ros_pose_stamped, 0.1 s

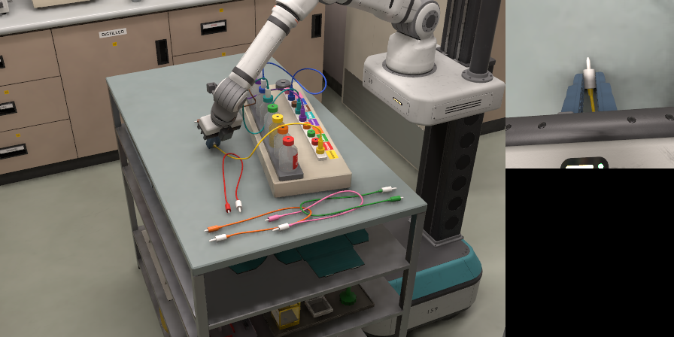R 721 32 16, 9 -49 -87, -99 -17 -1, 13. Base. Camera 1173 1487 924, -30 -78 -55, -92 38 -3
pose: {position: {x: 0.7208, y: 0.0324, z: 0.0158}, orientation: {x: 0.739, y: -0.623, z: 0.199, w: 0.163}}
gripper: {position: 0.0133}
base: {forward: 0.0000, left: 0.0000, turn_left: 0.000}

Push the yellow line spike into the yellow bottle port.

pose: {position: {x: 0.7206, y: 0.0331, z: 0.0255}, orientation: {x: 0.739, y: -0.623, z: 0.199, w: 0.162}}
gripper: {position: 0.0000}
base: {forward: -0.0001, left: 0.0000, turn_left: 0.000}
